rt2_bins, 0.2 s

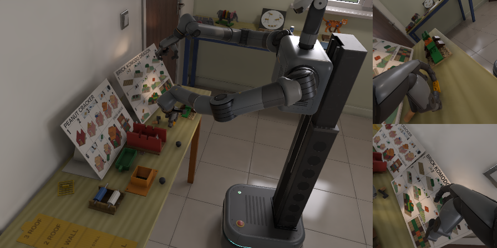R 661 -261 252, 0 0 -100, 96 29 0, 29, tips 18 15 108, 27 77 109, 6 44 75, -13 40 67. L 584 -36 3, 1 0 -100, 7 100 0, 14, tips 17 -25 108, 26 -66 109, 6 -44 65, -13 -41 57. Camera 424 1286 977, 5 -81 -59, -99 -12 7

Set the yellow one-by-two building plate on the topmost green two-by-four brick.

0 128 128 128 128 128 128 178 128 128 128 128 128 128 128 128 128 128 128 128 127 126 137 128 128 133 255 128 128 128 128 128 128 128 127 128 128 128 128
